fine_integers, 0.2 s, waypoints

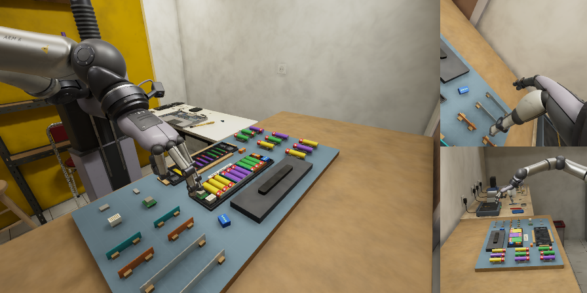R 640 -254 170, 9 3 -100, 98 -15 9, 81, tips 13 -11 103, 20 89 104, 5 90 105, -9 34 56. Base. Camera 848 -435 350, -49 75 -44, 85 53 -4
64017,-25412,16983,23531,20245,1412,8060,1262,-1059,10322,1990,8889,10432,525,8960,10529,-852,3362,5554,0,0,0

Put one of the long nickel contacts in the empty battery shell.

63894,-27076,16803,23790,19533,875,8060,1251,-1032,10330,1995,8892,10430,479,8961,10529,-849,3362,5544,-5,11,1
